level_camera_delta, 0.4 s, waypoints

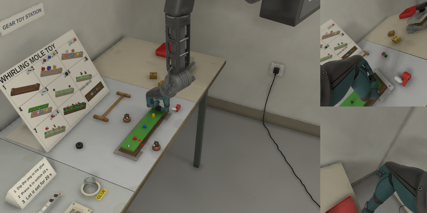R 96 663 1745, -20 95 -25, -13 22 97, 72, tips 15 -12 123, 16 105 124, 6 44 75, -10 40 66. L 3 840 1112, 1 100 2, 74 1 -67, 9, tips 19 -30 106, 18 -63 107, 7 -43 71, -10 -40 63. Base. Camera 862, 1 59 80, 100 -1 0

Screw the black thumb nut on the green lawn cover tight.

R499499500500500500499t500500500i500500500m500500500r500500500 L498500500500586501491t498498499i500504499m500500496r500499496 B500500500
